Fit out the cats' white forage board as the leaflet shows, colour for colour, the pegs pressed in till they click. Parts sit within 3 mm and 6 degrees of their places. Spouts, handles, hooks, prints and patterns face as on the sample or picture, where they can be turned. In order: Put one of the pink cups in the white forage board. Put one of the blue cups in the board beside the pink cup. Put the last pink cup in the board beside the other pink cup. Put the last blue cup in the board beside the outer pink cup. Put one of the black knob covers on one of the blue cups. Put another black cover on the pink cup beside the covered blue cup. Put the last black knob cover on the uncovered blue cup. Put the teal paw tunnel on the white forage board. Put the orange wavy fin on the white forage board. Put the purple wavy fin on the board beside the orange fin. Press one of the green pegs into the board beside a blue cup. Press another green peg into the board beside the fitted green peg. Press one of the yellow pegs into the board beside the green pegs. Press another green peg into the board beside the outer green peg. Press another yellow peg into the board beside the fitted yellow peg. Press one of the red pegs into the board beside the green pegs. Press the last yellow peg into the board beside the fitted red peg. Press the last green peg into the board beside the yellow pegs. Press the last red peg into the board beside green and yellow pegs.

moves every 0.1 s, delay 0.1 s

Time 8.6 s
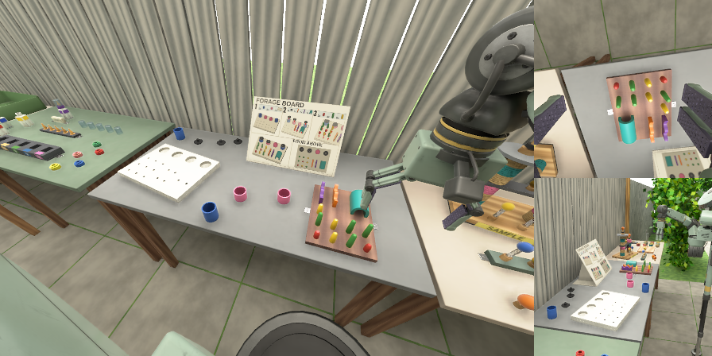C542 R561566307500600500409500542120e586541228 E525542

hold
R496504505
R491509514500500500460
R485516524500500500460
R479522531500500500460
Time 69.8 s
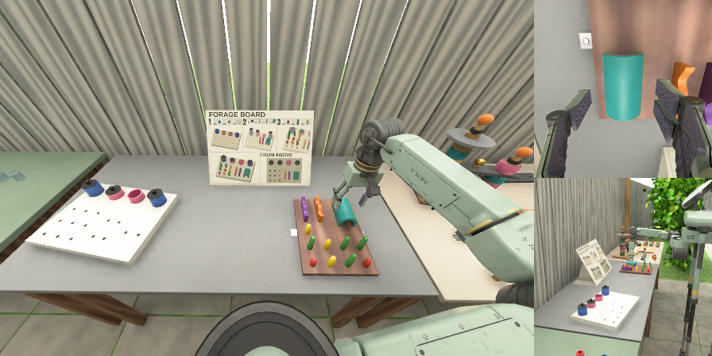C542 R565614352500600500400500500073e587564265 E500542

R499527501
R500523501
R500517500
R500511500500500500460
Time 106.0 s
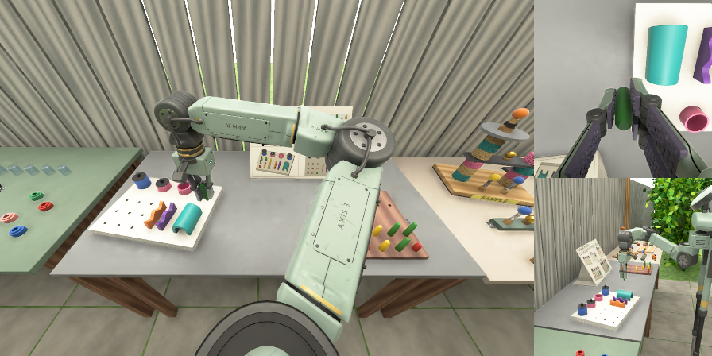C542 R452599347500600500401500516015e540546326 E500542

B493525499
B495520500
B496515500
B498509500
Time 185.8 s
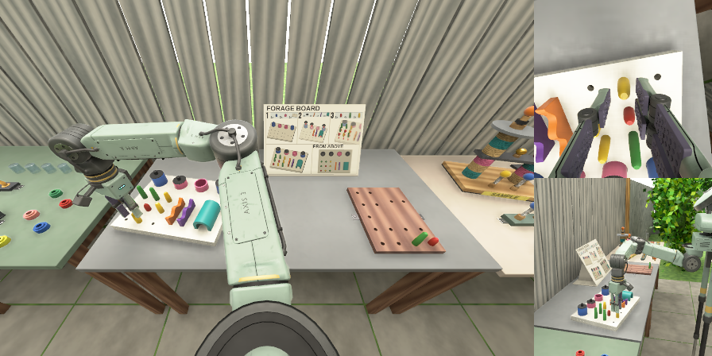C542 R392612343500600500406500533029e482553336 E500542

R536475497
R551490497500501499500
R556497496499502499500e554503502
R555500495e554510501
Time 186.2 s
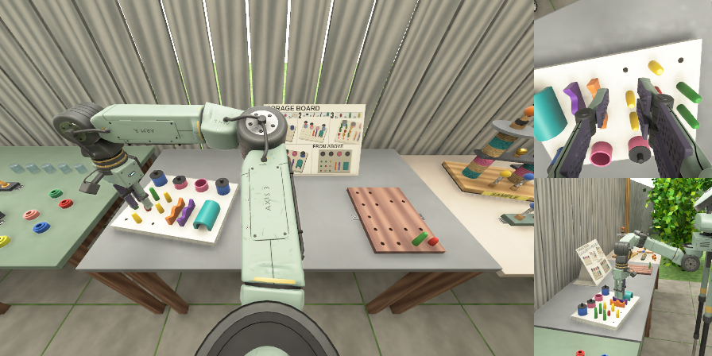C542 R408602342500600501406499534033e495546335 E500542

R555502496499501500500
R556501496
R555501495500501499500
R555502495499502499500
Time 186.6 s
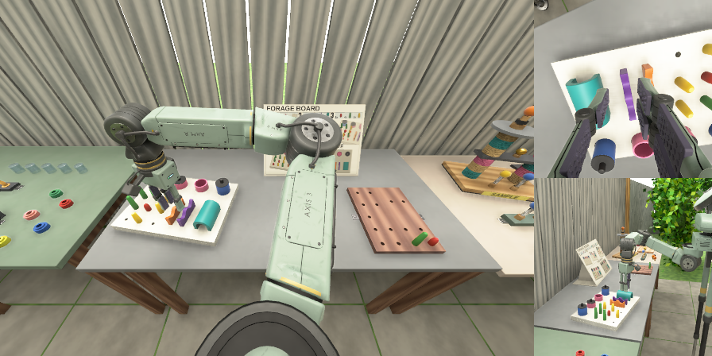C542 R432602340499600501406499535033e520548334 E500542

R555502495
R555502495499501499500
R555502495500501499500
R555501496e548503466
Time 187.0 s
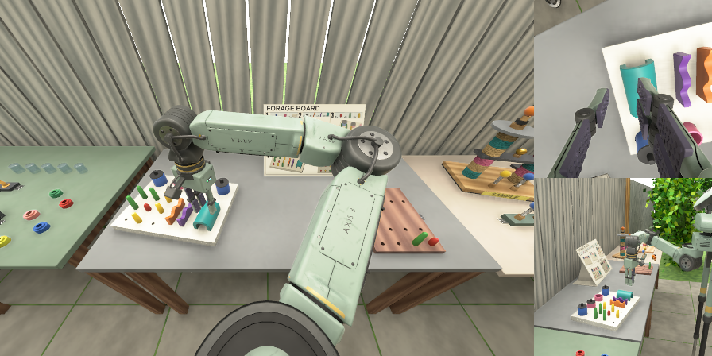C542 R456603338499600500407499537033e543550325 E500542

R556501496499502499500e546500461
R556501495
R556501495
R556502495500501500500
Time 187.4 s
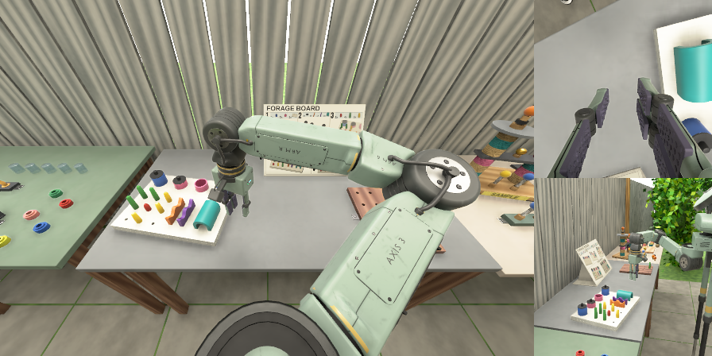C542 R481603336500600500408500539033e563552309 E500542

R555501496
R555501496500502499500e527510454
R554501495e523504451
R554501495499501499500e518494448
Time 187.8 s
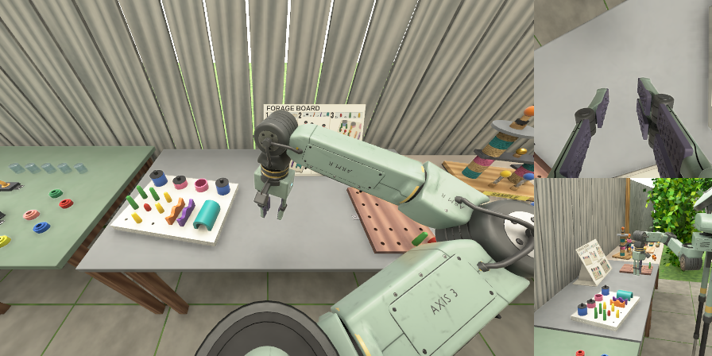C542 R505603335500600501409499541033e579558289 E500542

R554501496e513492450
R555501496500501500500e510501454
R554501495500502500500e507499455
R554501496e503492457
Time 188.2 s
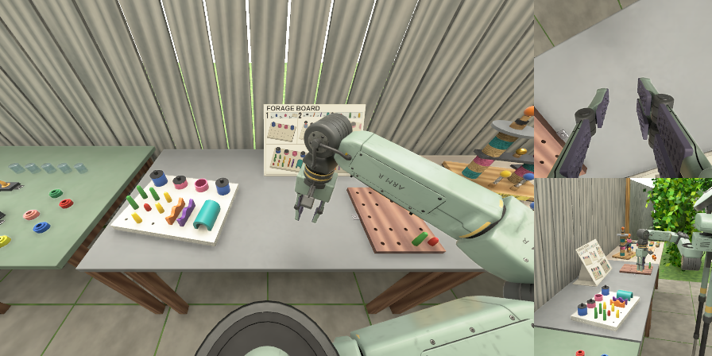C542 R530604333499600500409499542033e586558266 E500542

R554500496500501499500
R554500496500501499500
R555501495500502499500e500504474
R553501495e496490476
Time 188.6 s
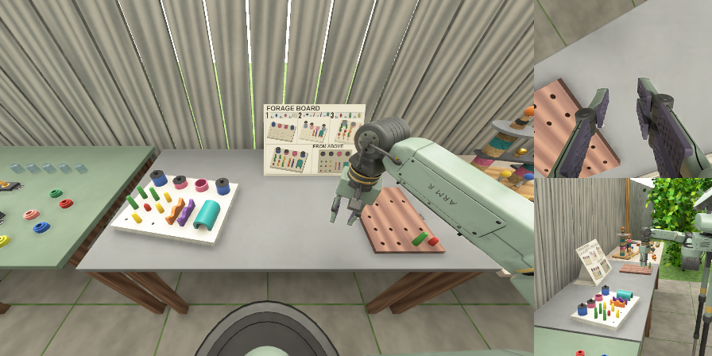C542 R554604331499600500410499544033e587559250 E500542

R554500496500501499500e496490480
R556500496500501499500
R555501496500501499500
R553501496500501499500
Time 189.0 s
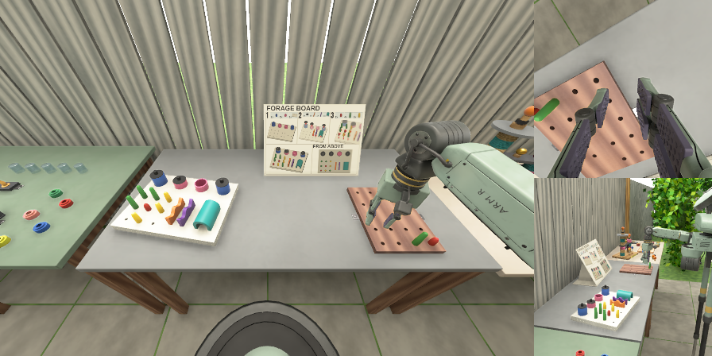C542 R578604329499600500411499546033e586557241 E500542

R554501496500502499500
R554502496
R551505496500501499500
R542509497
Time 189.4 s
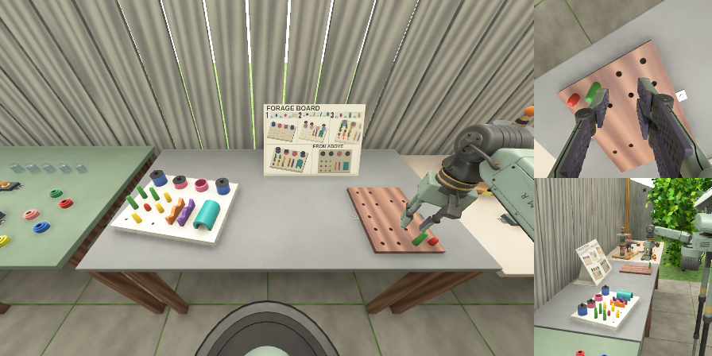C542 R602605327499600500412499548033e587559240 E500542

R530514498500501499500
R515512500
R505506501
hold
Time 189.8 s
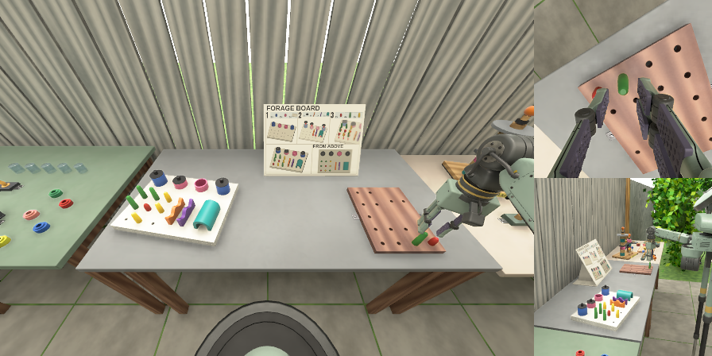C542 R613610326500600500413500548033e588562241 E500542

hold
R499514501
R499528501
R500532501
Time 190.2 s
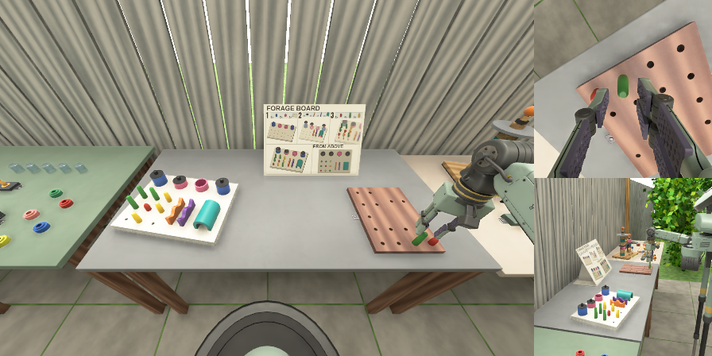C542 R613614327500600500413500549033e588564241 E500542

R500529500
R500522500
R499515500501500500467
R500508500
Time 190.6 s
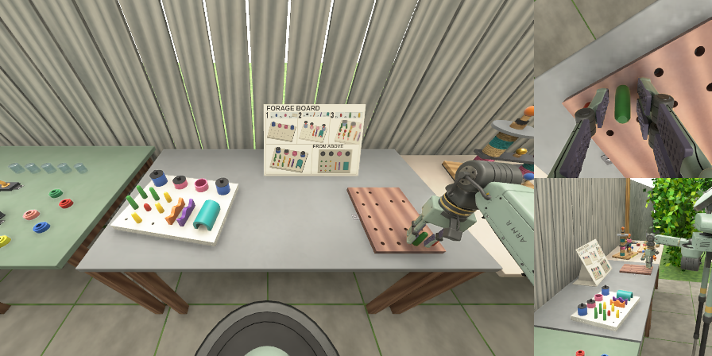C542 R613625327500600500413500548033e588570240 E500542

R500503500500500500500
hold
hold
hold
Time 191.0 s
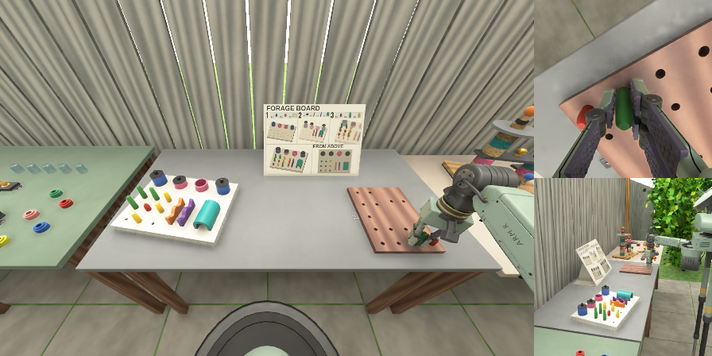C542 R613627327500600500413500548016e589571240 E500542

R500486500
R497473500
R483469501
R466474503500499500500
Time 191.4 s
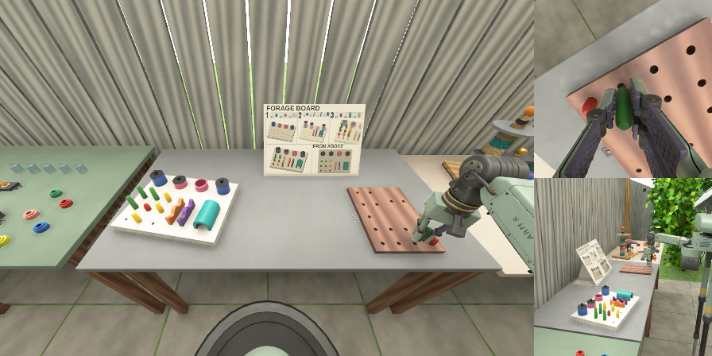C542 R611619327500600500413500549015e588568240 E500542

R455482504
R447491504500499501500
R445496504500499501500
R444497504499498501500
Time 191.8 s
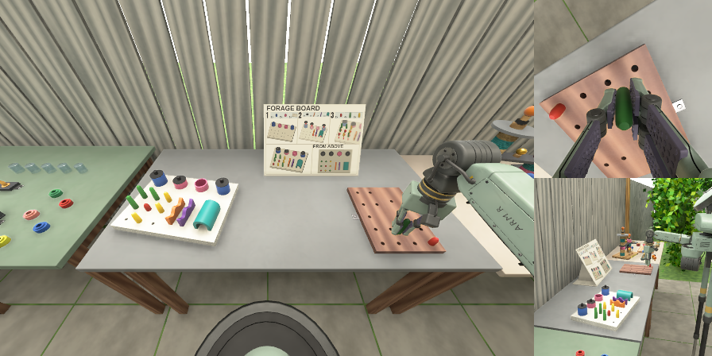C542 R591612328501600501412500547015e587563238 E500542

R444497504
R445498505500499501500
R444498505
R446497504500499501500
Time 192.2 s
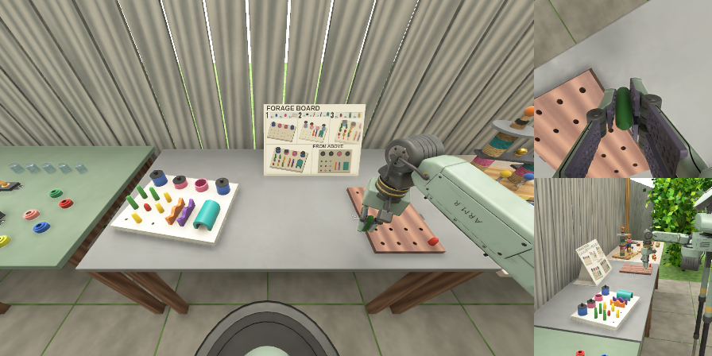C542 R567611330501600500411501545015e587561242 E500542

R445497504500498501500
R444497505e498488527
R446497505500499501500e497487529
R446497505500499501500e496488533
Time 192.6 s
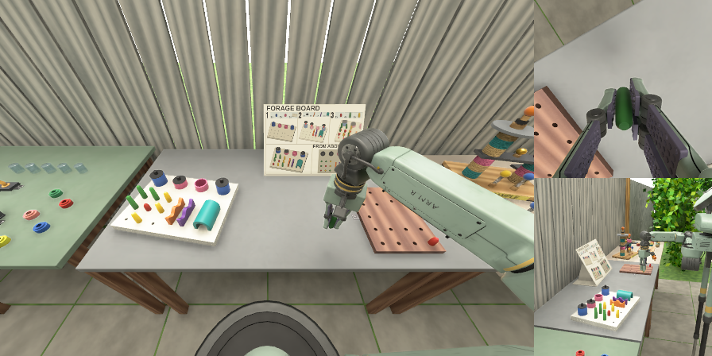C542 R543610331501600500410501544015e587556251 E500542

R444497505500498501500
R444497505
R445498504500499501500
R445497504500499501500
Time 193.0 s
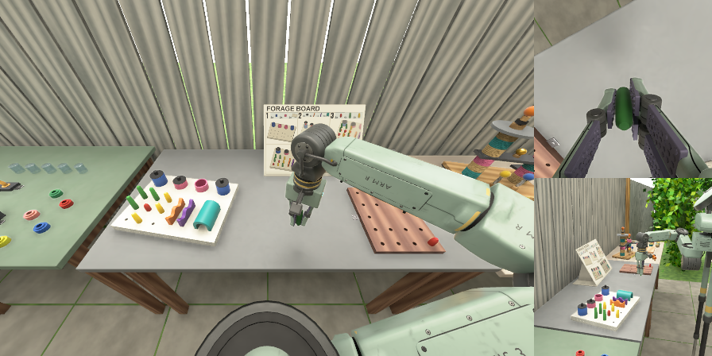C542 R519609333501600500409501542015e584551268 E500542

R445497504500499501500
R445497505500498501500e478501552
R445497505e475504553
R445497505
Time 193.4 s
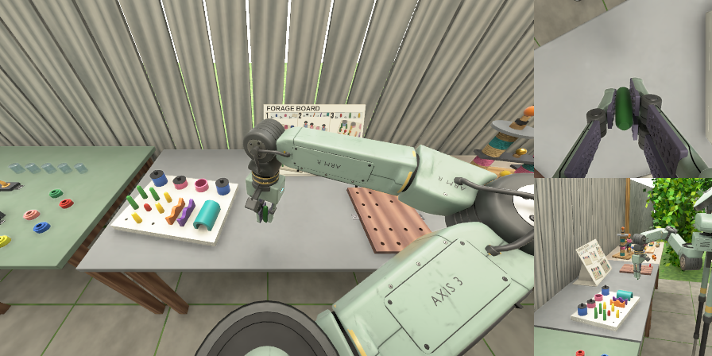C542 R494607335500600500408501540015e575547289 E500542

R446497504501499500500e466499547
R446497504501498500500e463507548
R446498505
R445498505500499501500
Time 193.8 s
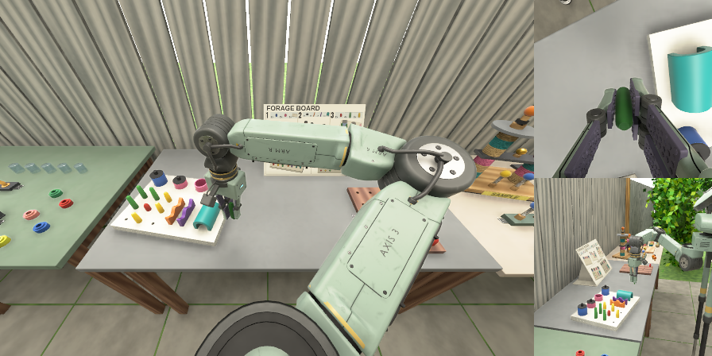C542 R470606336501600500408501538015e560547311 E500542

R445497504
R446497504501499501500e452510534
R446497505501498501500e451513531
R446498505
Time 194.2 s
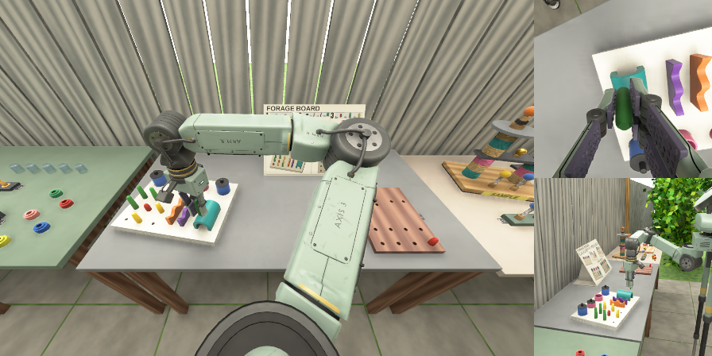C542 R446605338500600500407500537015e538547326 E500542

R445497504500499500500
R446497504
R446500505501498501500
R448506505
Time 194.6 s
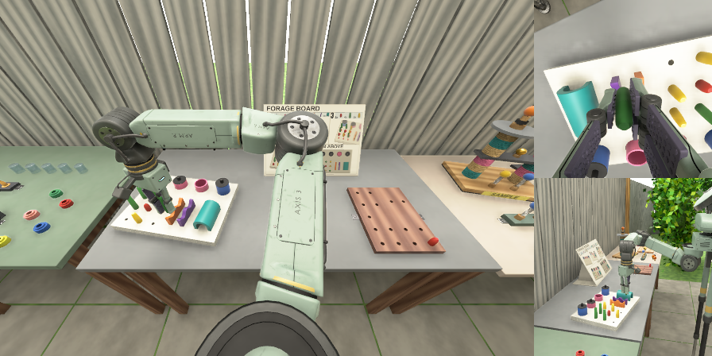C542 R422604339501600499406501535015e514548335 E500542

R457518504
R467530504500499501500
R481532503
R493527502501499501500
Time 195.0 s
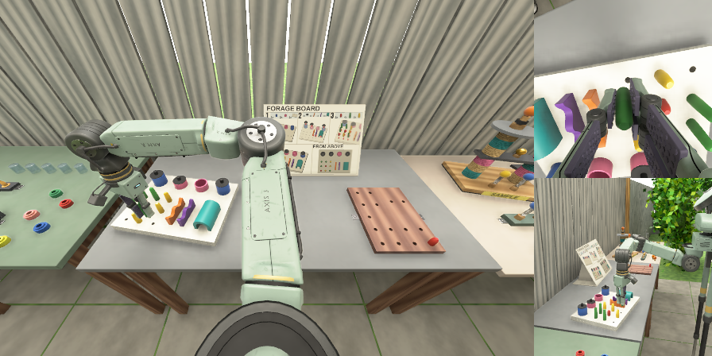C542 R404613340500600499406501533015e495552337 E500542

R499516501
hold
hold
hold
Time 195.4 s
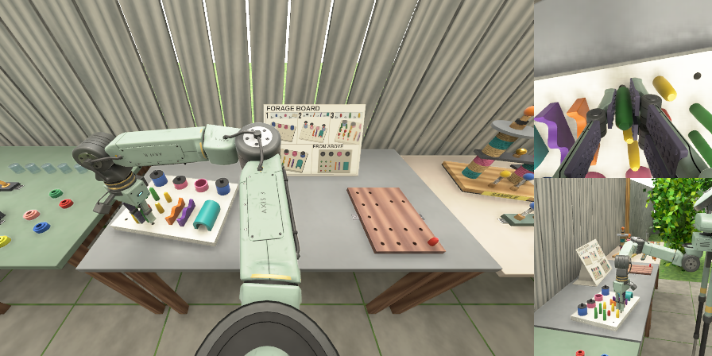C542 R403619340500600500405500533015e494555338 E500542

R501502501
R502505501
R501509500
R500512500
R500515500
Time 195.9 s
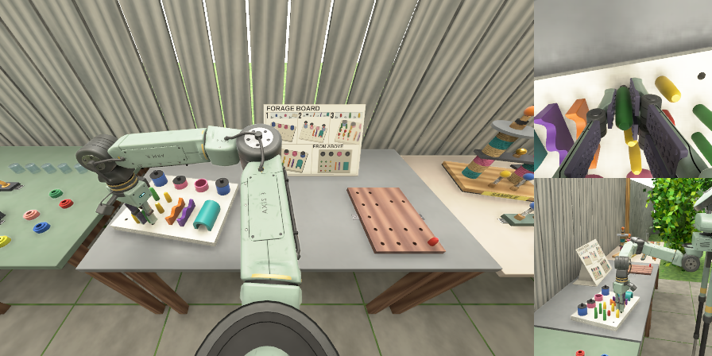C542 R404621341500600500405500533015e494557339 E500542

R501518500
R501517501
hold
R501506501
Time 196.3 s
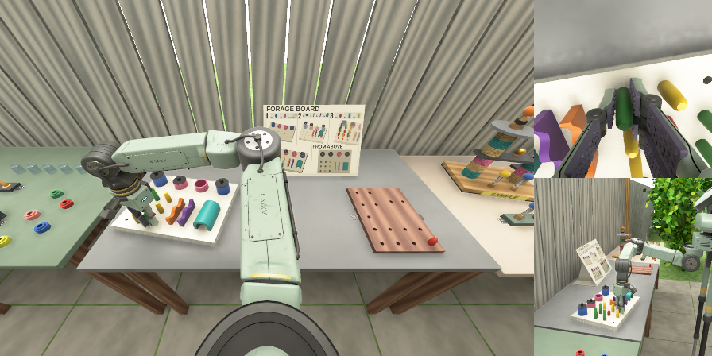C542 R403624341499600501405499533015e494558339 E500542

R500500501
R500498501
hold
hold
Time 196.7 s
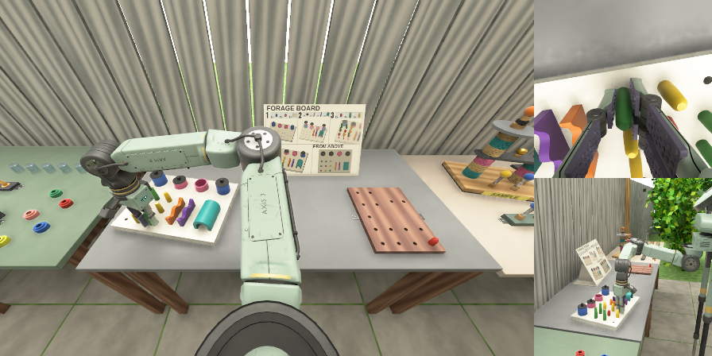C542 R404624340500600500405500533015e494558339 E500542

R501498501500500500514
hold
hold
hold
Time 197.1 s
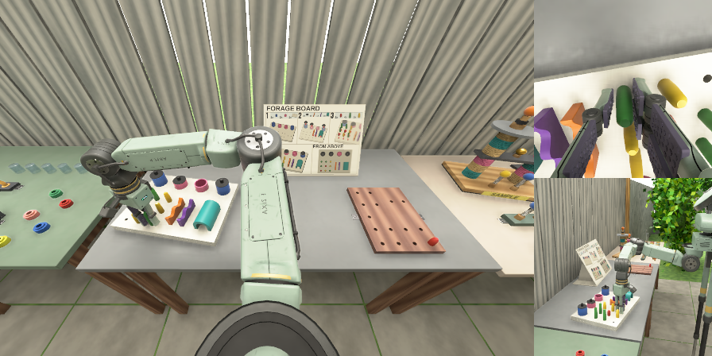C542 R404623341499600500405499533025e494558339 E500542

hold
hold
R500493499
R500479500
R500464500
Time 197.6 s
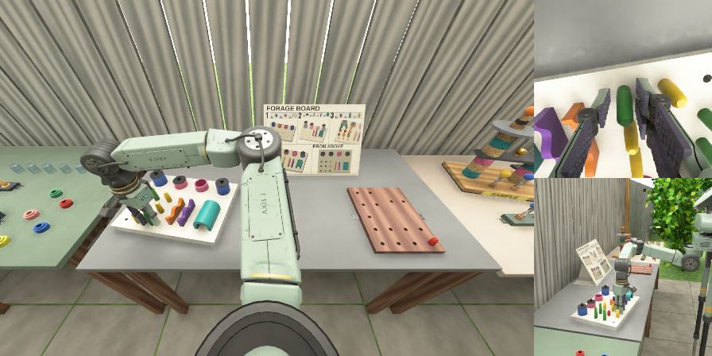C542 R404622341500600500405500533029e494557339 E500542

R500453500
R512455499500501499504
R532467498500502499500
R547483497500502500500
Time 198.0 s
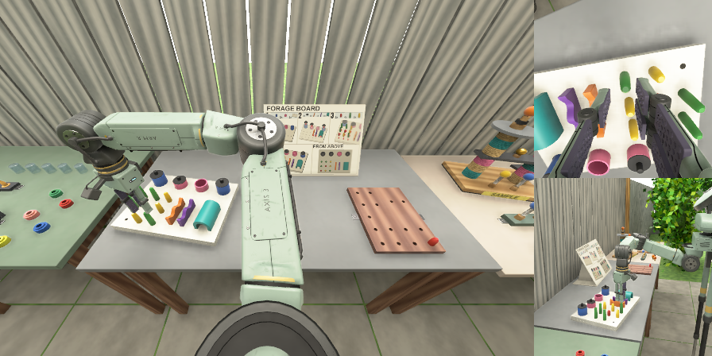C542 R406604341500600500406500533029e496549336 E500542

R554494496500502500500
R555501496499503500500
R555504496499503499500
R556505496499503499500
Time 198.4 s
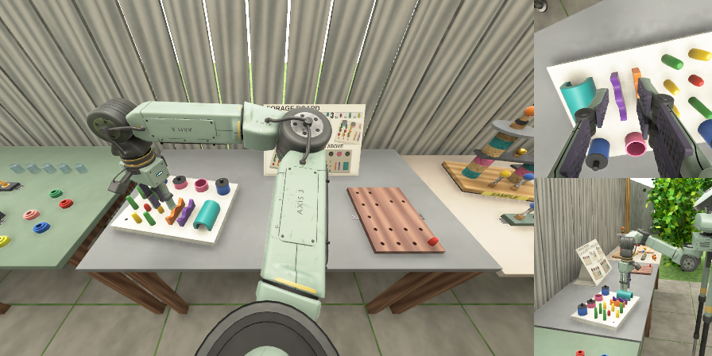C542 R428600339499600501407499536033e518546333 E500542

R557505496
R556504496499502500500
R556504496499503499500
R557504496500503499500
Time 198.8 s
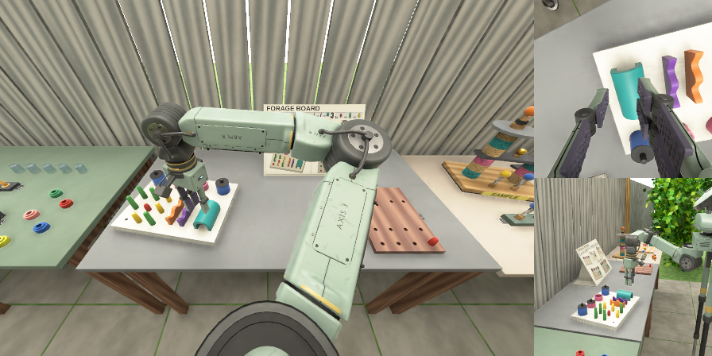C542 R452601338499600500408499540033e542548325 E500542

R555504496500502499500
R556504496499502499500
R555504496499502500500
R557504496500503500500
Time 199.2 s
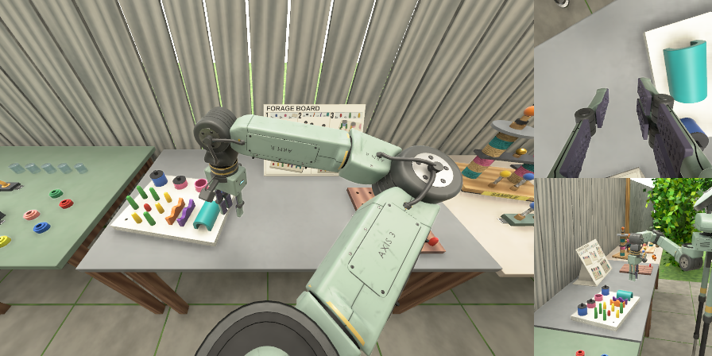C542 R476603336500600500410500543033e562553310 E500542

R554504496500503499500
R554504496499502499500e528501450
R555504496500502499500e523493445
R556503496500503499500e520501448
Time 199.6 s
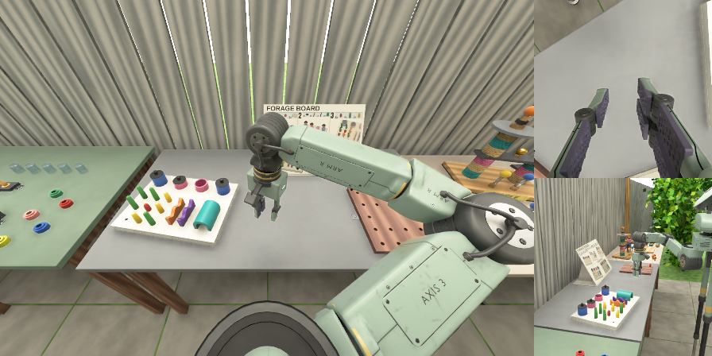C542 R501605335499600500412499547033e578558290 E500542

R556503496e516508453
R555504497500502500500e510497452
R555504496500503499500e507495454
R555503495500503499500e505504461
